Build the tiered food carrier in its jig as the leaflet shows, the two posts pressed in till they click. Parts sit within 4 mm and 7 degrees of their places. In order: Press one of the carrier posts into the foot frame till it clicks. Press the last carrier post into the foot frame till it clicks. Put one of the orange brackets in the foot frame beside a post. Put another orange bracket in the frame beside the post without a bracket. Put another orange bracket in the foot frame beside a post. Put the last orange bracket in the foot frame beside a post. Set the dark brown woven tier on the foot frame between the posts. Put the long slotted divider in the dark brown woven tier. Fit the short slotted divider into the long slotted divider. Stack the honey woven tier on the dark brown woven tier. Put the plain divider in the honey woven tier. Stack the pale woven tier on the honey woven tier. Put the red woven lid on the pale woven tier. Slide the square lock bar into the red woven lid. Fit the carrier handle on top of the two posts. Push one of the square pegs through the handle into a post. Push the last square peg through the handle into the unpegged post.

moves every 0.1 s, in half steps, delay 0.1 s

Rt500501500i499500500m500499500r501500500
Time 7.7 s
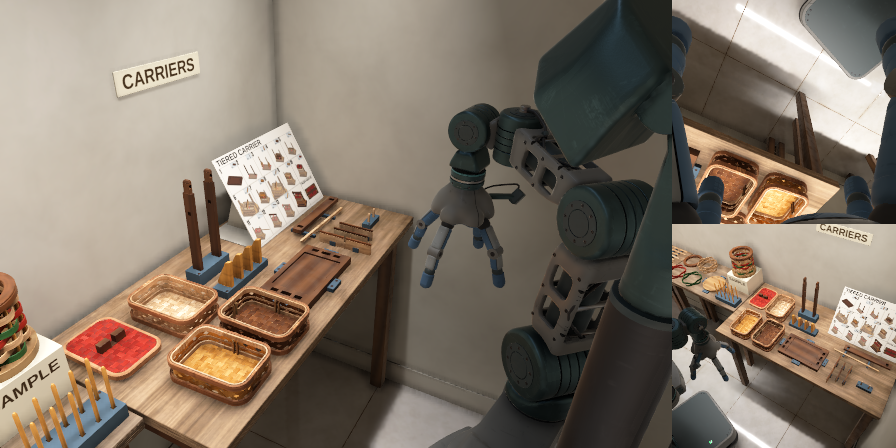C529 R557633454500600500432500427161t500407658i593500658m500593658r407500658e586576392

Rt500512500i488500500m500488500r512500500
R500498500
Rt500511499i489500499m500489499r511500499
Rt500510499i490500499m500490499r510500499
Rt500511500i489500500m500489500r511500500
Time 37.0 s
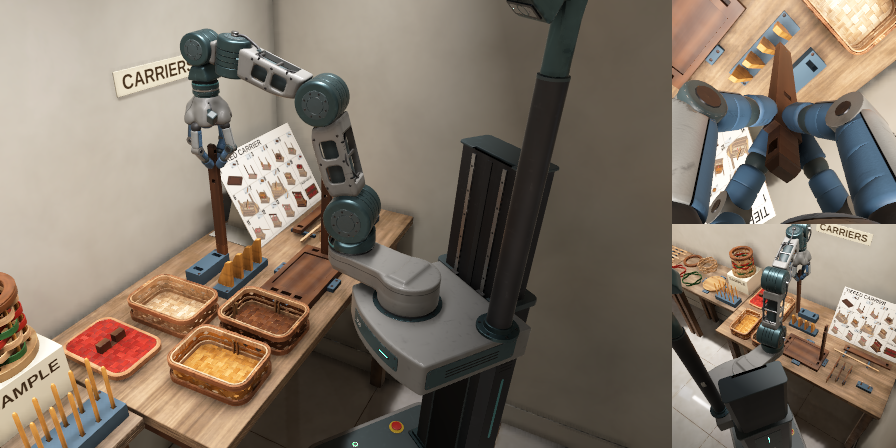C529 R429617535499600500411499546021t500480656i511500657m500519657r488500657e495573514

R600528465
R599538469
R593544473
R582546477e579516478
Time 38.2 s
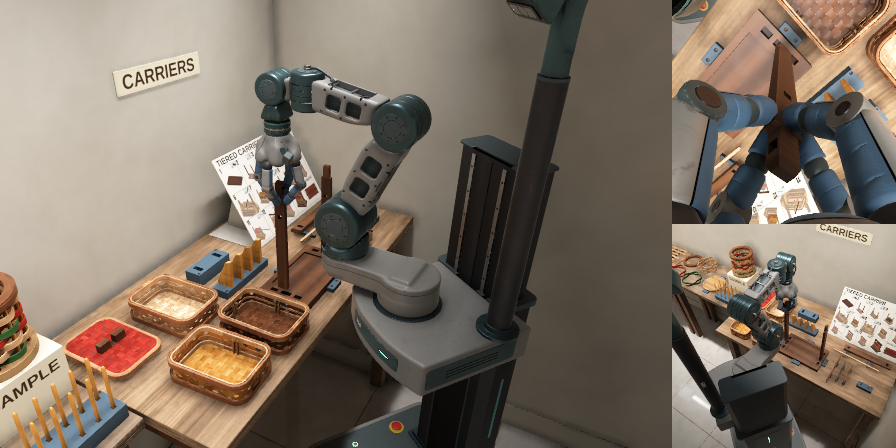C529 R468635523500600500411500545021t500480656i511500657m500519657r488500657e532578490

Re501500498
hold
hold
R497504501501504498500e504498515
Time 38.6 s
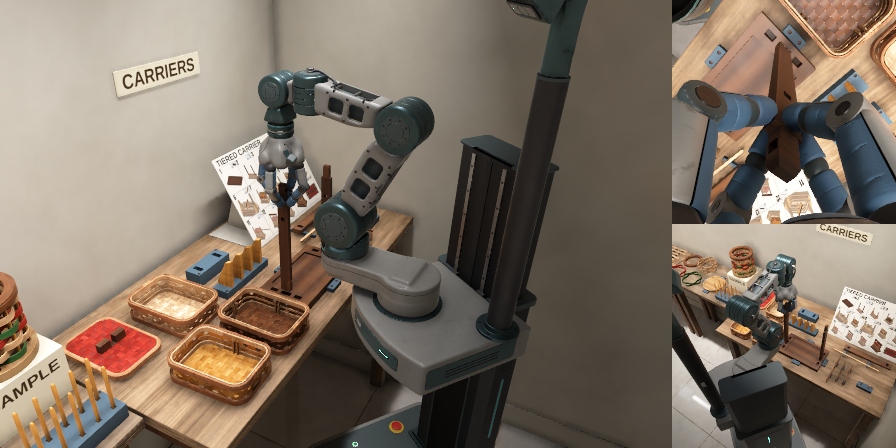C529 R469636522500600500411500546021t500480656i511500657m500519657r488500657e533578489

R497510503t500527483i459500462r542500462e502498512
R497512503502504501500
R498510499502502501500
R501510498
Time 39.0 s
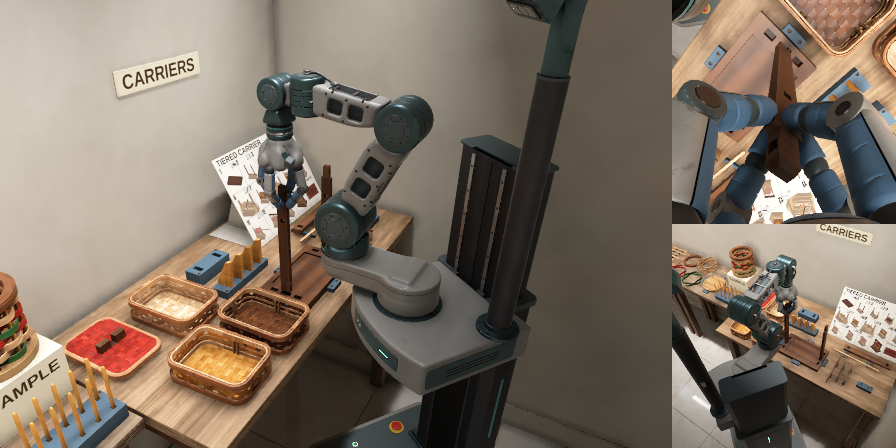C529 R469637523500600500412500548021t500480656i511500657m500519657r488500657e533578490

R500512500
R500514500
R500514500
R500508500
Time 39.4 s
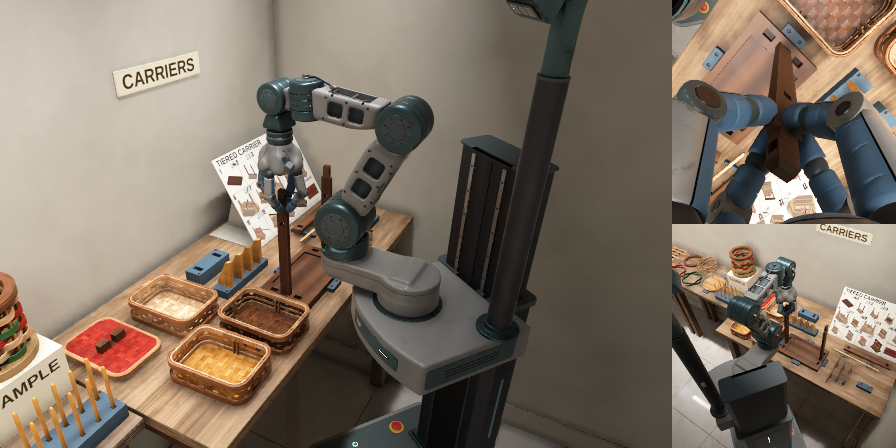C529 R469640522500600501412500548021t500480656i511500657m500519657r488500657e533578490

hold
hold
hold
R500508500
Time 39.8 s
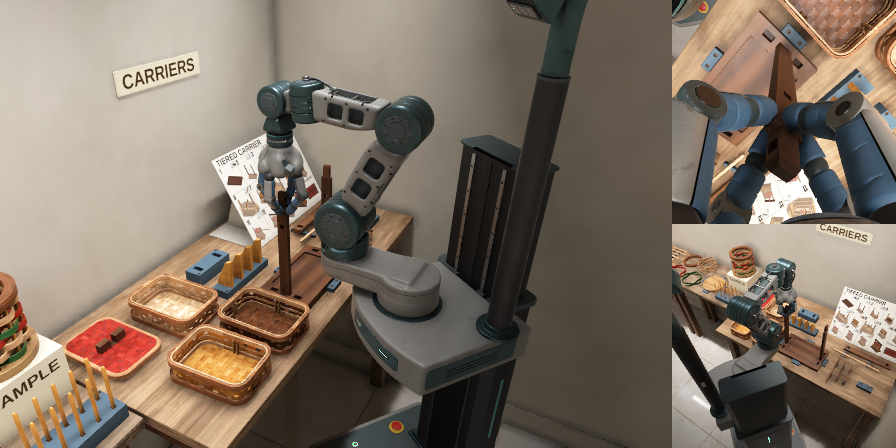C529 R469641523500600501412500548021t500480656i511500657m500519657r488500657e533578490

R501516498
R501520498
R501520498
R503520499
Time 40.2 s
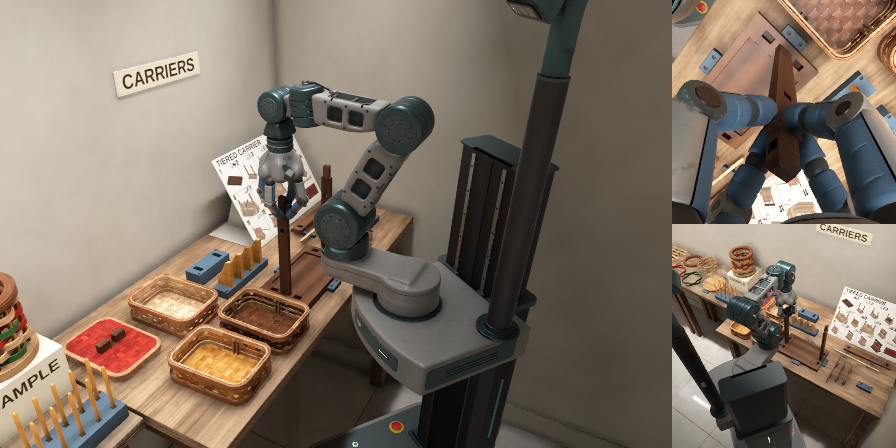C529 R469644522500600501412500548021t500480656i511500657m500519657r488500656e533578490

R501526498
R500532500t500528482i459500463m500457466r541500464
R500536500
hold
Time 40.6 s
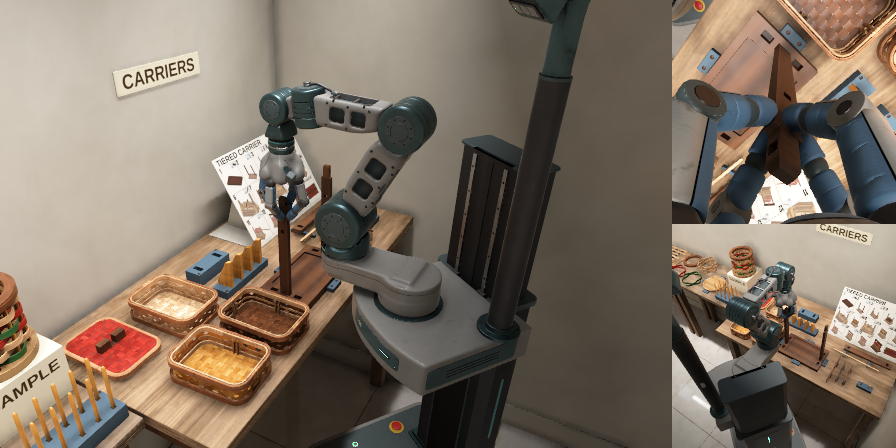C529 R469645522499600501412498548021t500480655i511500656m500519656r488500656e534579489

R500532500
R500522500
R500512500
R500506500
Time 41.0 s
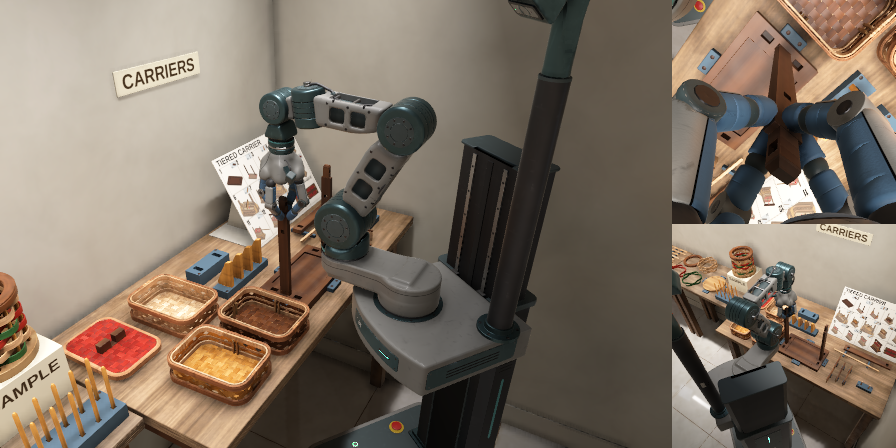C529 R469645522499600501412499548021t500480655i511500656m500519656r488500656e534579489

R500500500
hold
R501500498
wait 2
R500498500t500522488i467500475m500465477r533500475
Rt500508497i488500493m500487494r512500493
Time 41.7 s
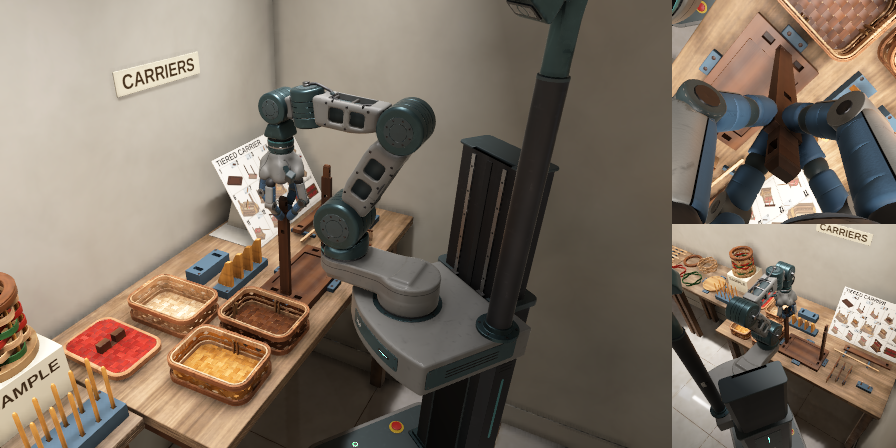C529 R469644522500600501412500548021t500480655i512500656m500519656r488500656e534579489

R500496500t500499500i501500500m500501500r499500500
R500494500t500497500i503500500m500503500r497500500
R500484500t500495499i505500499m500505499r496500499
R500472500t500493501i514500500m500505500r487500500
R498462499m500505500
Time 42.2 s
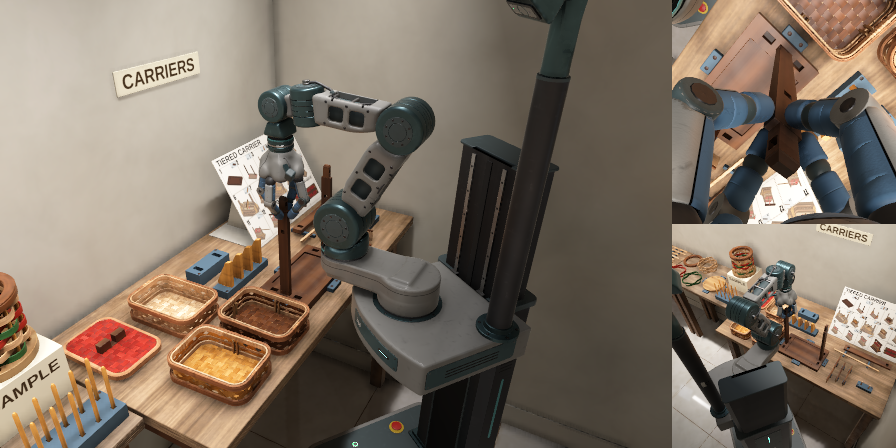C529 R469643522500600501412500548028t500476656i515500657m500523657r484500656e533579489

R498456499t500499502m500503501r491500501
R500452504500502500500i504500501e488496493
R503454512500508500500e483494493
R496464524501514498500e479490504
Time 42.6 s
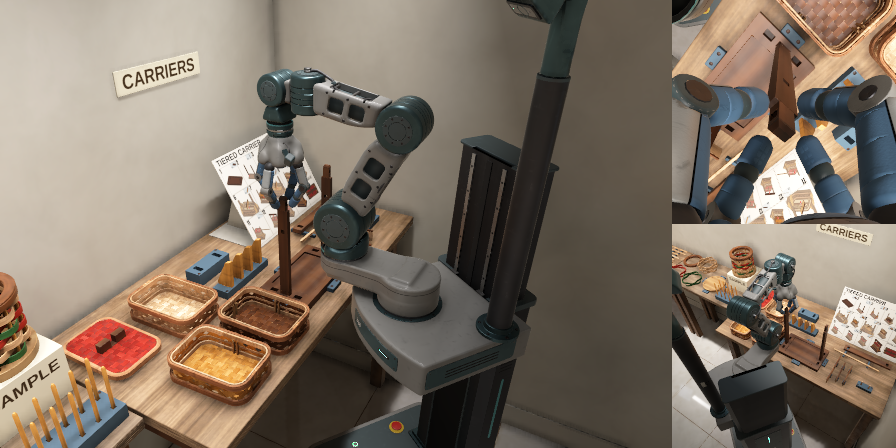C529 R469634522500600500412500548037t500472657i527500657m500527657r473500657e533578489

R483480539501518498500
R476494540500518500500
R479504528500512500500
R483508519499508502500
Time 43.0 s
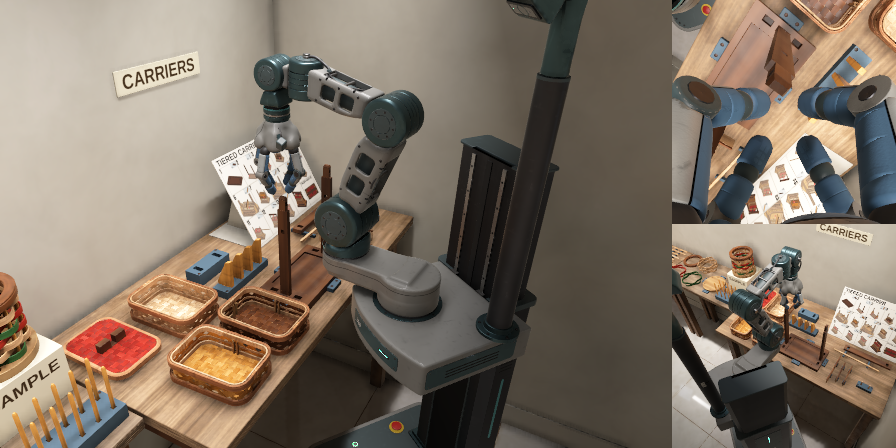C529 R466629529501600500419500558036t500473657i528500658m500528658r473500657e526575491

R484510517499508502500
R481512518500508500500
R484512517502508501500
R487512516502508501500
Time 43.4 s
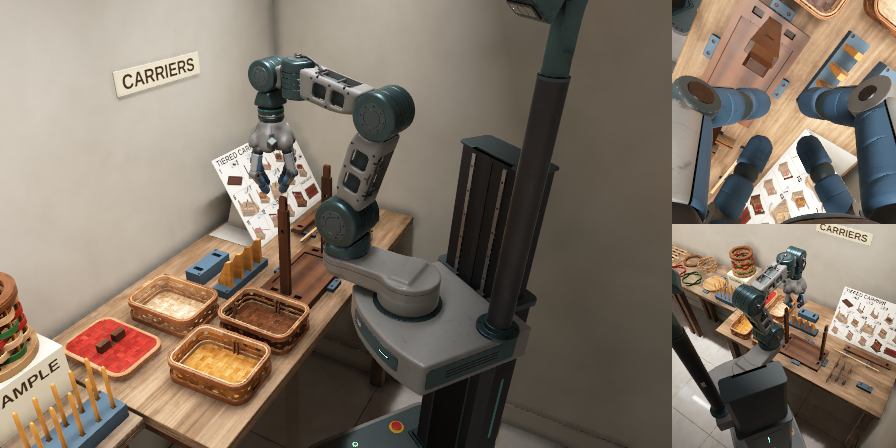C529 R463631533500600500422500563036t500473657i528500658m500528658r473500657e522574494

R475526528503512499500
R454550545503520499500
R440570557500528500500
R441578555499530502500
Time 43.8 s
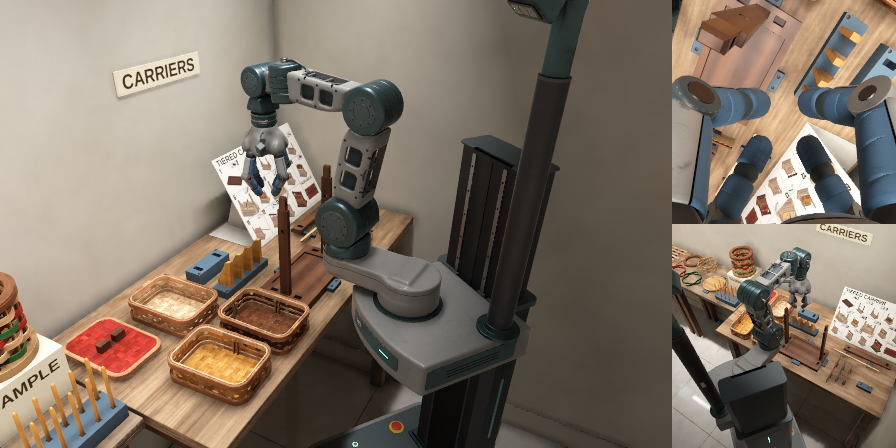C529 R457637540501600501429500570036t500473657i528500658m500528658r473500657e516572499

R447582551500530496500
R451586548495528487500
R456590546492528479500
R466590544492526473500
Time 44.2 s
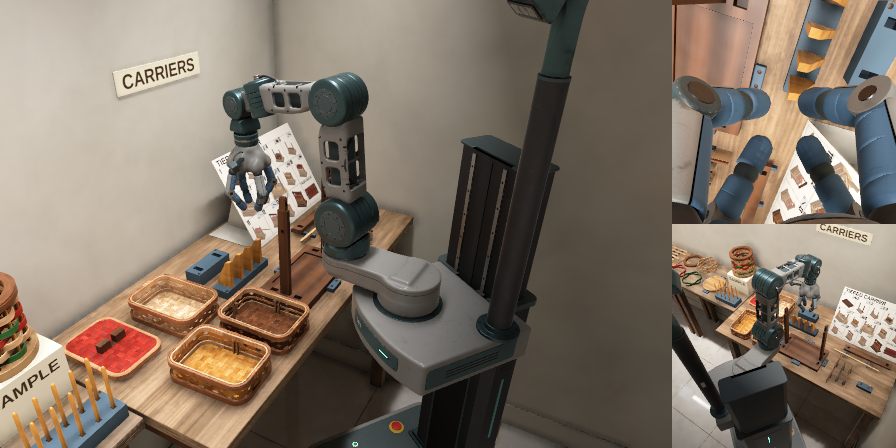C529 R446654551506600497446505584036t500473657i528500658m500528658r473500657e498572510

R475586537491524470500
R479582532490522467500
R488580528492518468500
R493576521493512471500
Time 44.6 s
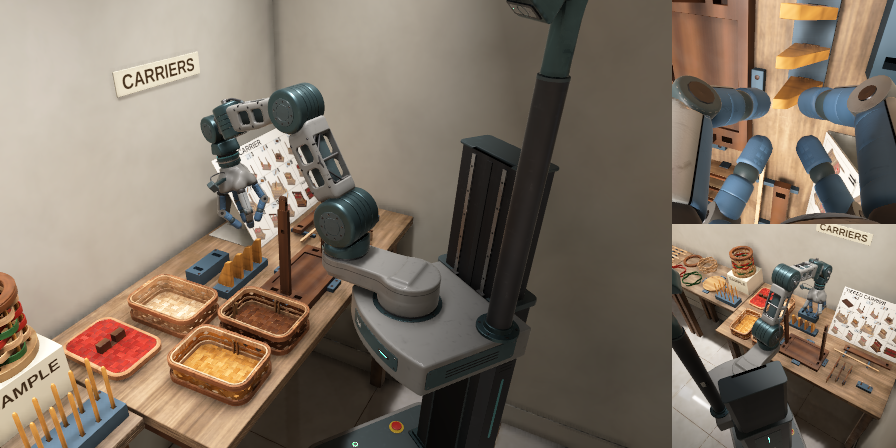C529 R440672559526596487465522591036t500473657i528500658m500528658r473500657e475583526

R503566508495508481500
R514558497498504490500
R519548491
R517538490
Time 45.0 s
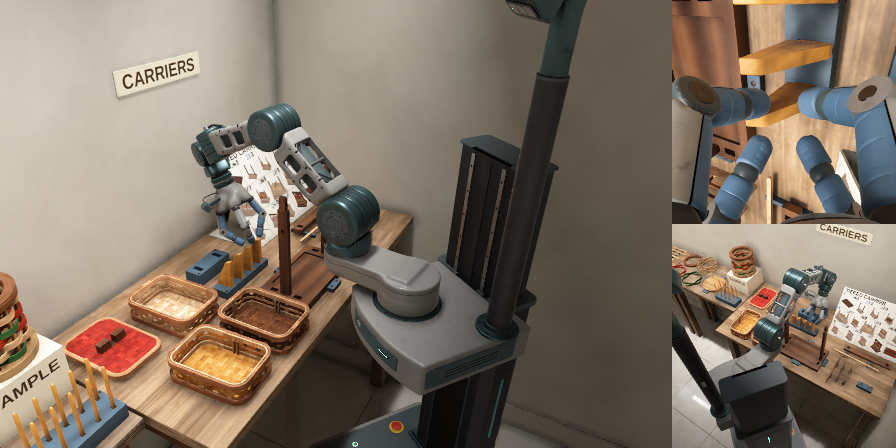C529 R441686561540589480476531592036t500473657i528500658m500528658r473500657e465596534

R511526494
R508516497
R503508497
hold
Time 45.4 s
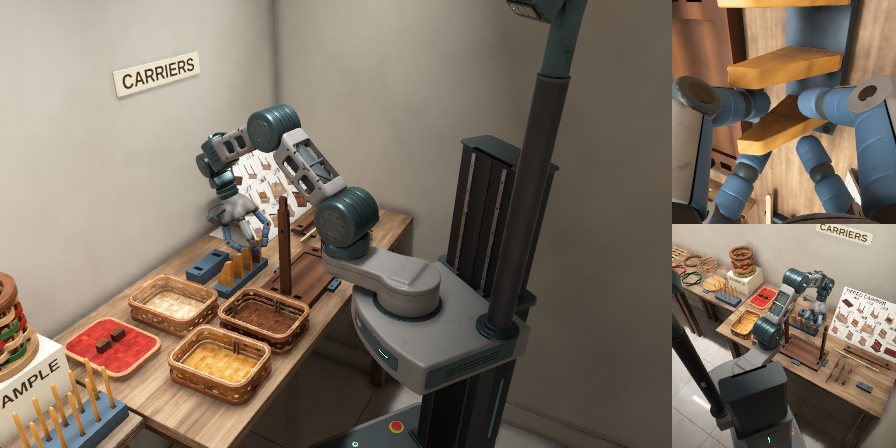C529 R444693560540590481476531592036t500473657i528500658m500528658r473500657e464596534

R500500500
hold
Rt500501500i498500500m500499500
Rt500505500i495500500m500495500r504500501
R503500499499498502500i495500500
Rt500505500i495500500m500495500r504500500
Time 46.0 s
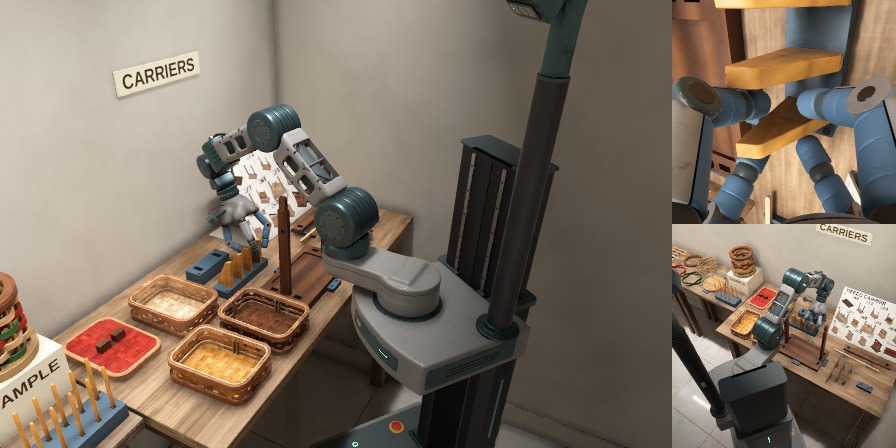C529 R444693560540590481475531592034t500474657i526500658m500527658r473500657e464596533

Rt500505500i495500500m500495500r506500500
Rt500505500i495500500m500495500r506500500
Rt500505500i495500500m500495500
Rt500501499i498500499m500498499r502500499
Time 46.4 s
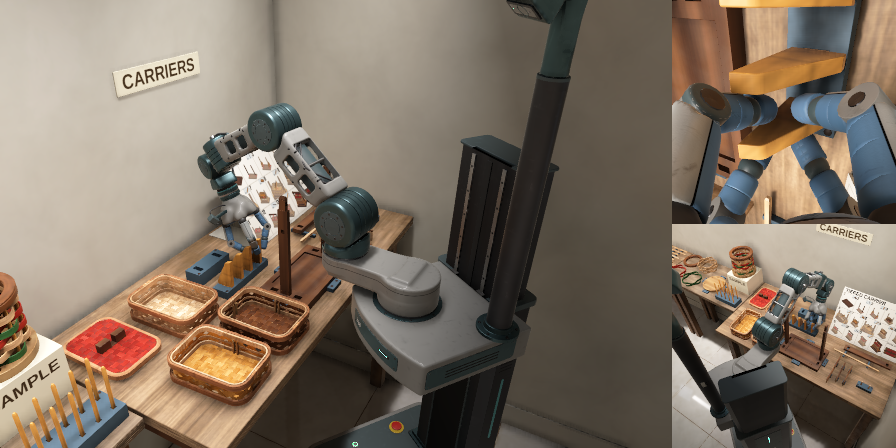C529 R444693560539590481474531592022t500480658i521500658m500521658r479500658e465596533

Rt500506496i490500494m500490494r511500494
Rt500512493i482500489m500482489r519500489
Rt500515492i478500487m500478487r523500487
R500494500i479500489m500479489r521500488
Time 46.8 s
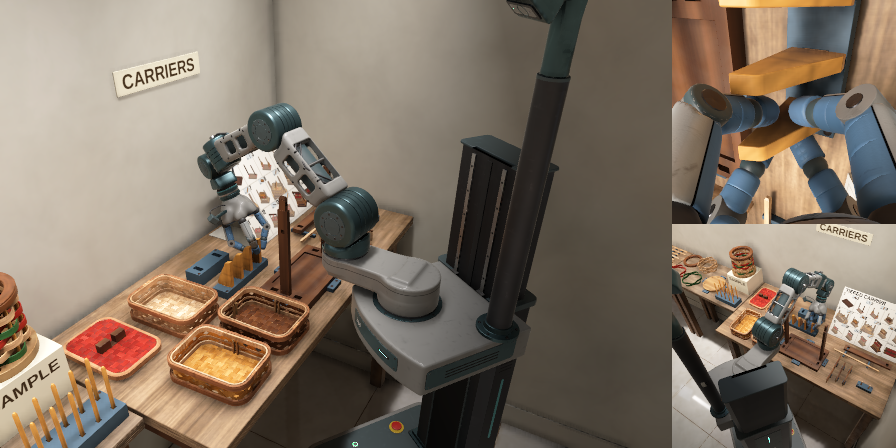C529 R444693560539590481474531592018t500482657i518500657m500519657r481500657e465596533

R500482500i480500489
R500468500
R500458500t500513494
R510458507
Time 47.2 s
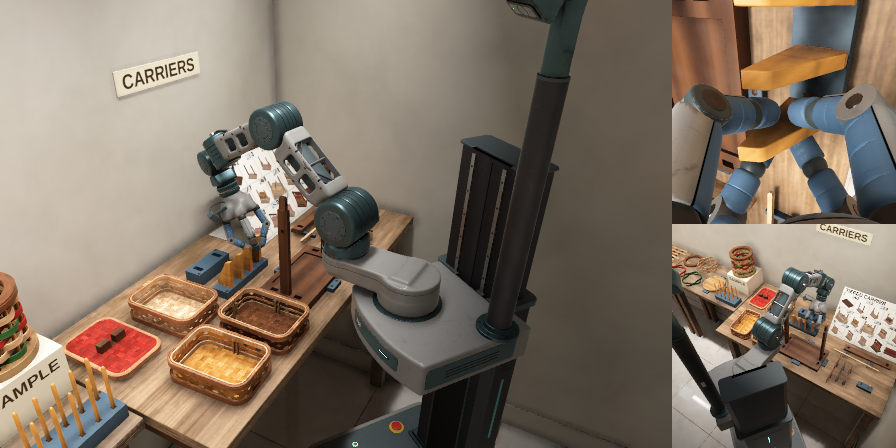C529 R444690560539590481474531592017t500483656i518500656m500518656r482500657e466594533

R530462515
R554472526499502502500
R573482534
R585490541
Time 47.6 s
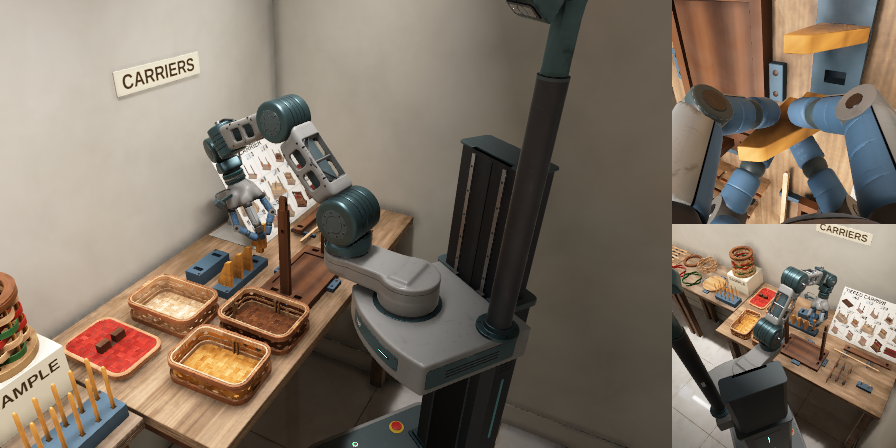C529 R450682563538590481474531592017t500483656i518500656m500518656r482500657e472589533

R590496544
R593502542
R593508538501502498500e551486529
R584514532
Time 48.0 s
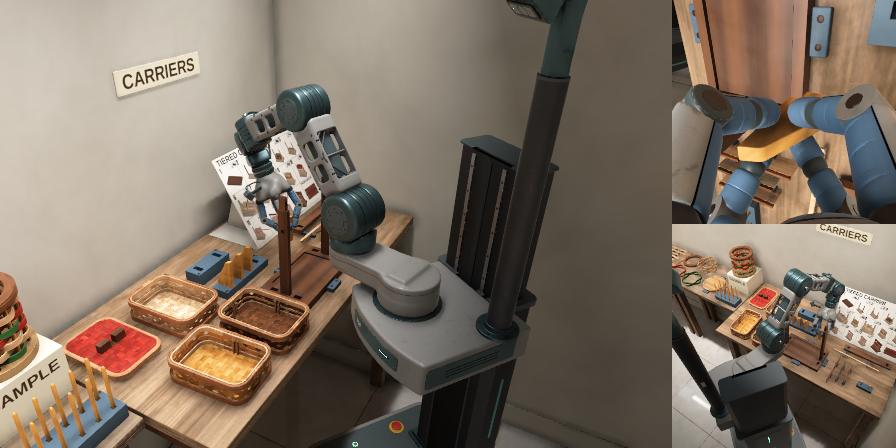C529 R469681571538591480475531592017t500483656i518500656m500518656r482500657e483584537

R573516527499500497500
R553516514499500497500
R532518501
R518514495
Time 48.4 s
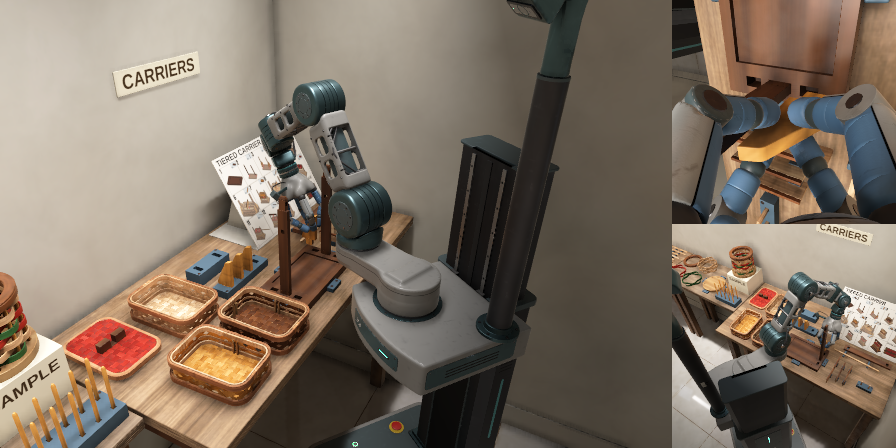C529 R485684577539590479476531592017t500483656i518500656m500518656r482500657e490583542

hold
hold
R500500500
R503508499
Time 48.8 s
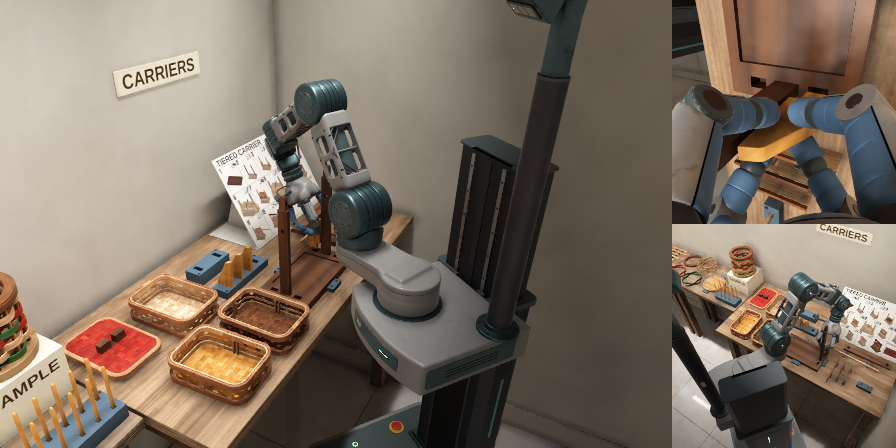C529 R487686576539590480476531592017t500483656i518500656m500518656r482500657e491583542

R505516498
R503518499
R503516499
R500516500
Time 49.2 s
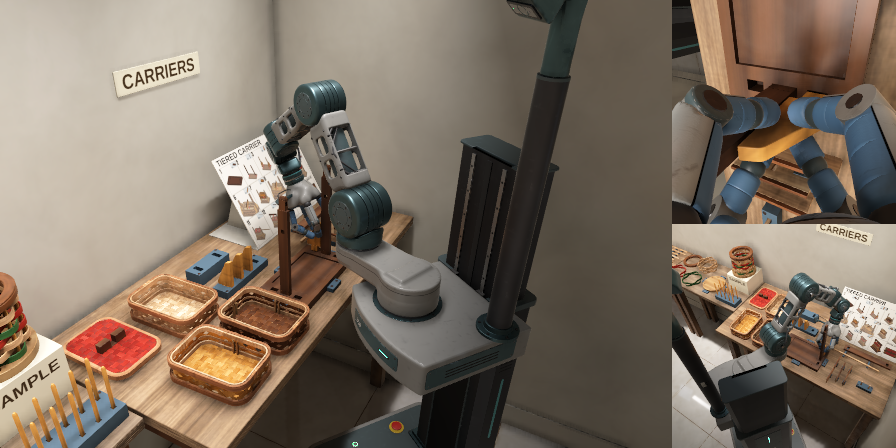C529 R488689576539590480476531592016t500483656i518500656m500518656r482500657e490584543

R500518500
R500520500
R501520498
R500512500
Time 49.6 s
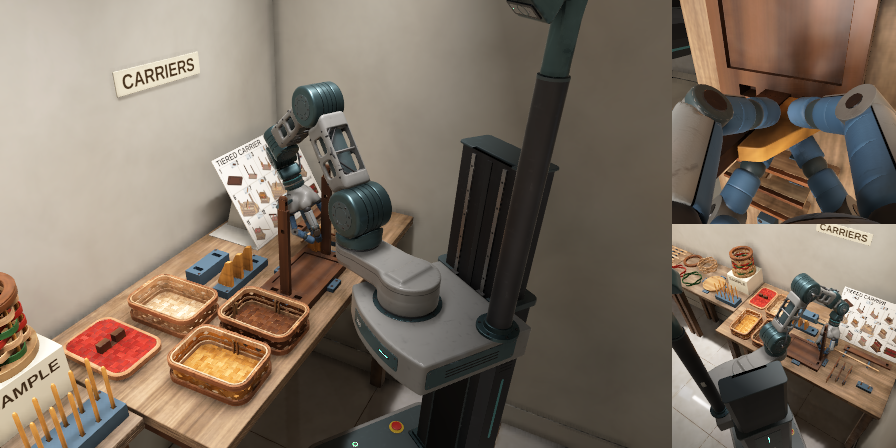C529 R488693576539590480476531592016t500483656i518500656m500518656r482500657e489585545

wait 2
Rt500507497i490500495m500490495r511500495
R497500501t500501500i501500500m500501500r501500500
R495492502t500498500i502500500m500502500r498500500
R491482505t500496500i504500500m500504500r496500500
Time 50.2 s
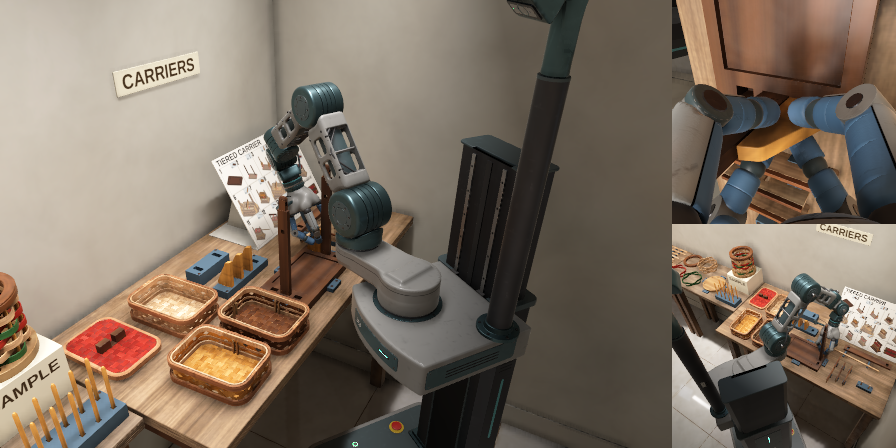C529 R488694576539590480476531592018t500482657i518500656m500519657r481500657e489585545

R486468507t500492500i507500500m500507500r493500500
R479458508t500492500i508500500m500508500r492500500
R463454504m500505500r494500500
R446458494501498503500i503500500r498500500
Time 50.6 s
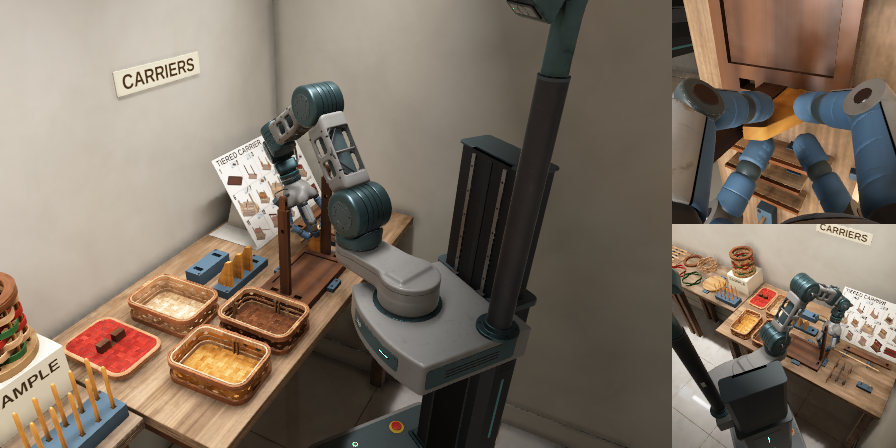C529 R485688577539590480476531592032t500475657i525500657m500525657r475500657e489584544

R426468479
R415478465499500502500i500500501m500500501
R405486457499500502500
R403490451
